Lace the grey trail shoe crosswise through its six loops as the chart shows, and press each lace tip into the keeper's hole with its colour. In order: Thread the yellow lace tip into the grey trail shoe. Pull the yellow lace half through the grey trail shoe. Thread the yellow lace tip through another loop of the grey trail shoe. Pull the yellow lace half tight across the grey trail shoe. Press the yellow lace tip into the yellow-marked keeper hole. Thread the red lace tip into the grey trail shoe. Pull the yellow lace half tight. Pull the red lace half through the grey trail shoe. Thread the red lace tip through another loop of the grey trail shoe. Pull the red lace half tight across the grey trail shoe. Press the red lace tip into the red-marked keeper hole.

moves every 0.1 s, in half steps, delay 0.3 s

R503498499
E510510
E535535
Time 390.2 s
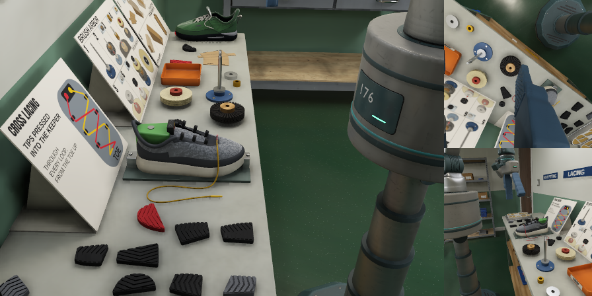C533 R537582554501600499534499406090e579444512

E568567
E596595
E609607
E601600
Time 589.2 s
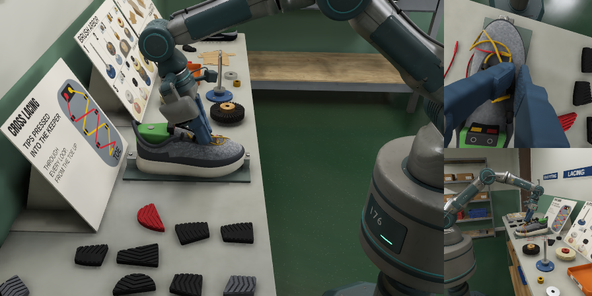C533 R497640471540592495495497400006e562550474

hold
R506492496
R508484494
R512472493
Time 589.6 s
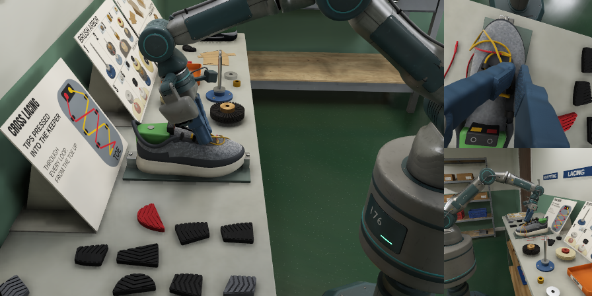C533 R497640471540592495495497400006e562550474

R514466495
R510474498
hold
hold
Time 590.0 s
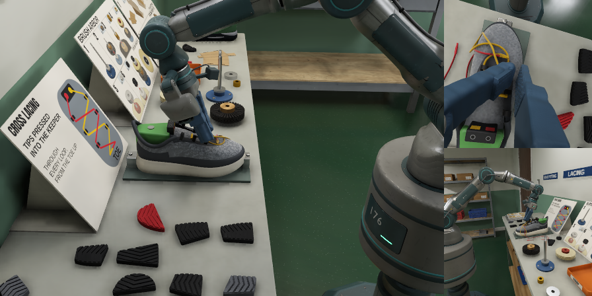C533 R498637470540592495495497400006e563549474

hold
R498494502497532516540
R492490506493564530540
R494484513493576537540
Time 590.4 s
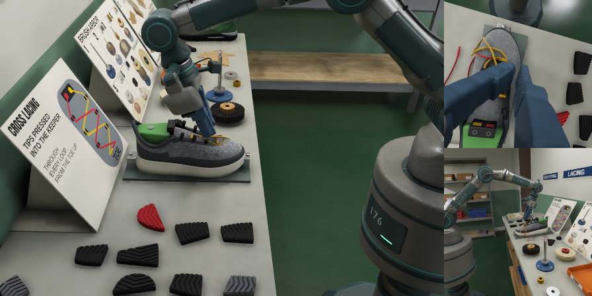C533 R499634470540592495495497400006e564547474

R488486509492576539540
R484488509494576537540
R483488510496578533540
R482492509502580526528
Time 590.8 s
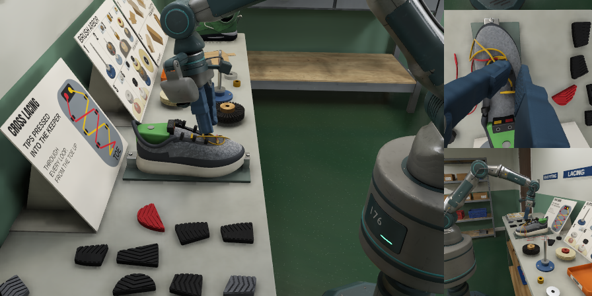C533 R497633472519596481460490409023e574538478

R482494507505580518500
R485496504505566513500
R488498501504550509500
R491498501505542508500
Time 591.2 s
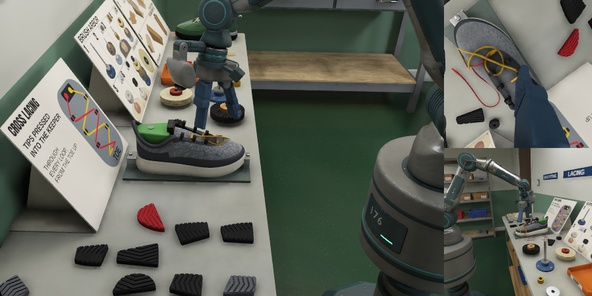C533 R493631474484596479420474445090e589527479

R491500502504538507500
R490508500503534505500
R490518501503528504500
R494514500
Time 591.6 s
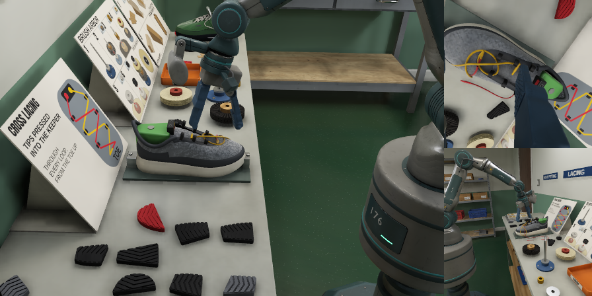C533 R490632475470595492407469481090e593525476

R500502500500504502500
hold
R504498500
R502500500
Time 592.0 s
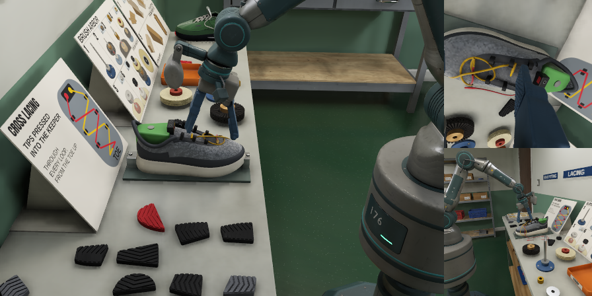C533 R487635475467594500406467499090e592526474

R500512500
R498522500
R500520500
R502512500
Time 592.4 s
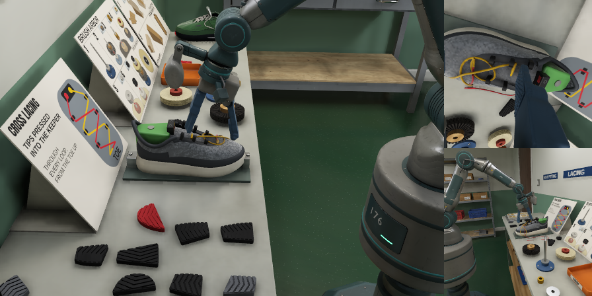C533 R488635475466594500406466499090e592526474

R506504498
R506500494
R506498490
R506500486
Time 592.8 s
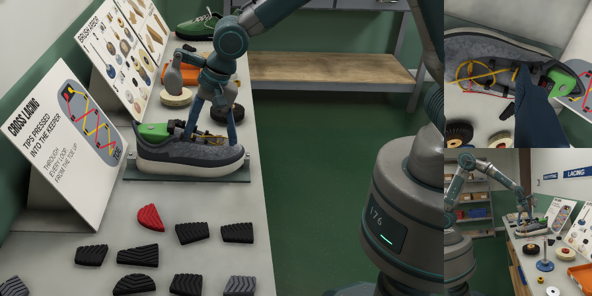C533 R487639475466594500406466499090e589527475

R504498484
R504498482500500498500
R504498482
R502498484
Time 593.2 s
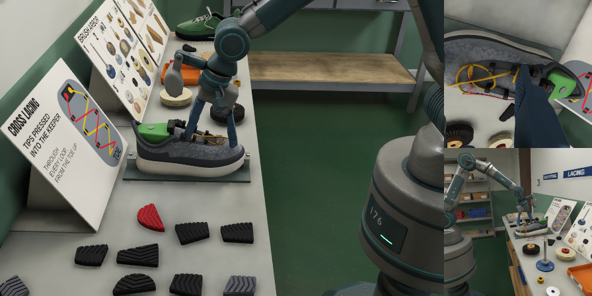C533 R487640474466594500406466499090e590527474

R502498484
R502498484
hold
hold
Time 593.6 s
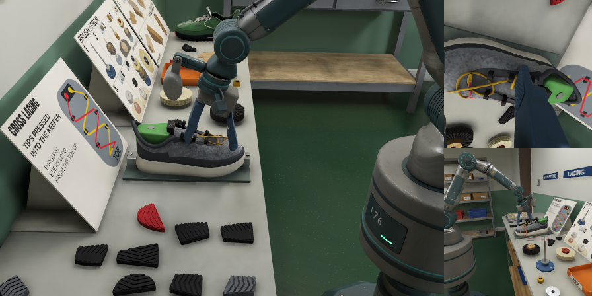C533 R487640471467594500406467499090e589527473

hold
R500496508
R498496520
R500498528
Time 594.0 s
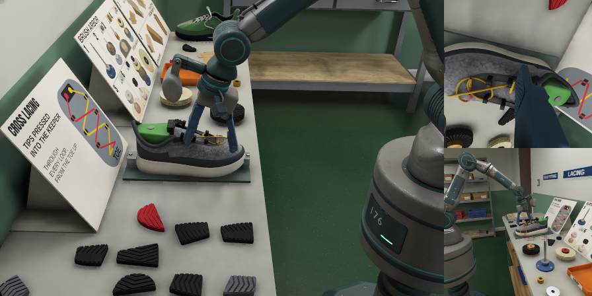C533 R487640469467594500406467499090e589527472

R502498532
R504500524
R506500510
R506500502
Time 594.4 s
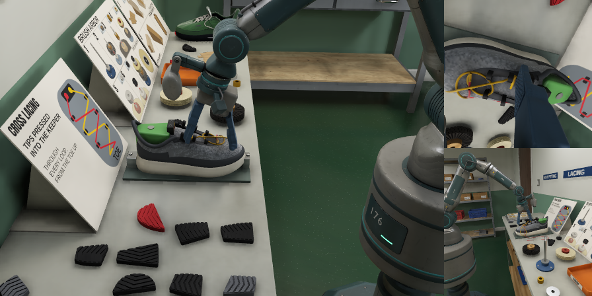C533 R487640472467594500406467499090e589527473

hold
hold
R506500496
R506500490
